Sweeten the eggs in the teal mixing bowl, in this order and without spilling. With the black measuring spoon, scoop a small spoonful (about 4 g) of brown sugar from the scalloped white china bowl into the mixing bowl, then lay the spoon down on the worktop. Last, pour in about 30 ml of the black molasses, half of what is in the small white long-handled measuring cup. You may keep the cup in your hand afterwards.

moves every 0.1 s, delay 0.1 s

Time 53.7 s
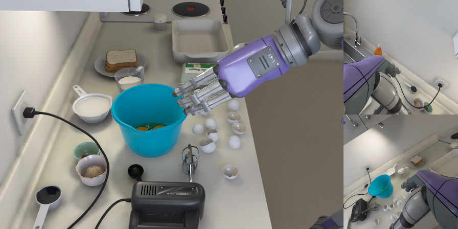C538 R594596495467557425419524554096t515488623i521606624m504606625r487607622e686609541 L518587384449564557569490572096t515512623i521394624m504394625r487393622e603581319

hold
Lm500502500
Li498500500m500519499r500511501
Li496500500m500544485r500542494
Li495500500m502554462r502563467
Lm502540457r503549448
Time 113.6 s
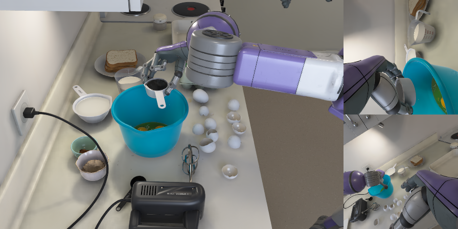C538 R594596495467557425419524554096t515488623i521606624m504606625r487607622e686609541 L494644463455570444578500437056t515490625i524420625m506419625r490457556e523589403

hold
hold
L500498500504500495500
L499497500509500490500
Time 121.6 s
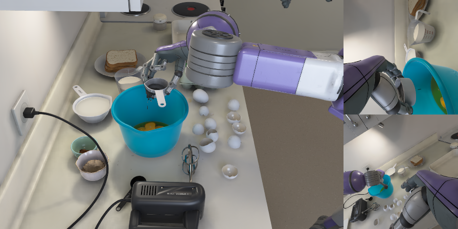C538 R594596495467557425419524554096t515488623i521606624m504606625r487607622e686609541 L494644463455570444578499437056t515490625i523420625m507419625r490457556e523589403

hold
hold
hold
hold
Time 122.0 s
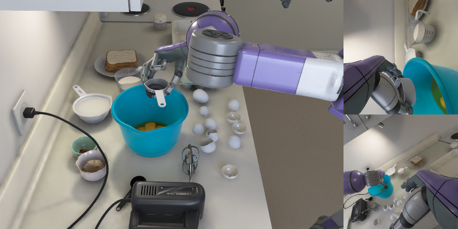C538 R594596495467557425419524554096t515488623i521606624m504606625r487607622e686609541 L494644463455570444578499437056t515490625i523420625m507419625r490457556e523589403

hold
hold
hold
hold
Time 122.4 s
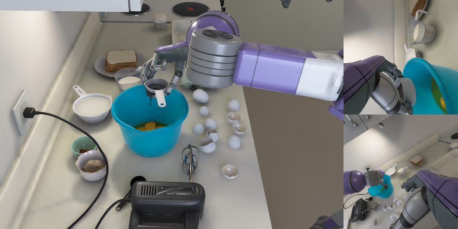C538 R594596495467557425419524554096t515488623i521606624m504606625r487607622e686609541 L494644463455570444578499437056t515490625i523420625m507419625r490457556e523589403

hold
hold
hold
hold
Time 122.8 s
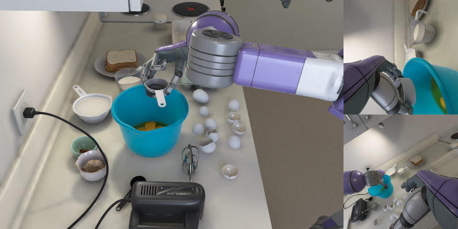C538 R594596495467557425419524554096t515488623i521606624m504606625r487607622e686609541 L494644463455570444578499437056t515490625i523420625m507419625r490457556e523589403

hold
hold
hold
hold
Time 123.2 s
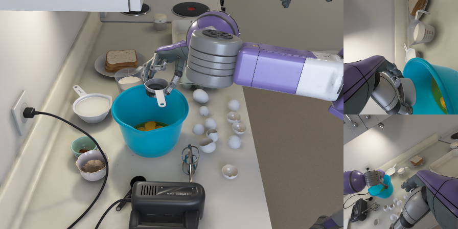C538 R594596495467557425419524554096t515488623i521606624m504606625r487607622e686609541 L494644463455570444578499437056t515490625i523420625m507419625r490457556e523589403

hold
hold
hold
hold
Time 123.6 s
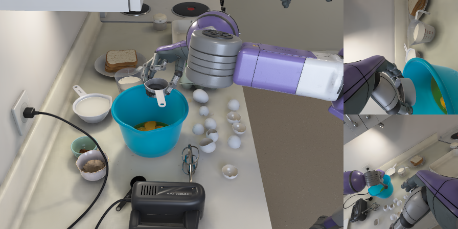C538 R594596495467557425419524554096t515488623i521606624m504606625r487607622e686609541 L494644463455570444578499437056t515490625i523420625m507419625r490457556e523589403

hold
hold
hold
hold
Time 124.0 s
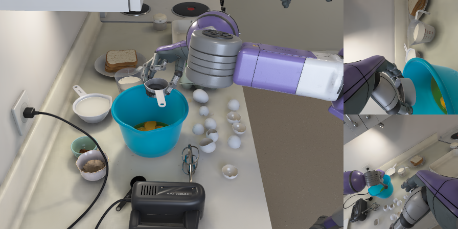C538 R594596495467557425419524554096t515488623i521606624m504606625r487607622e686609541 L494644463455570444578499437056t515490625i523420625m507419625r490457556e523589403

hold
hold
hold
hold
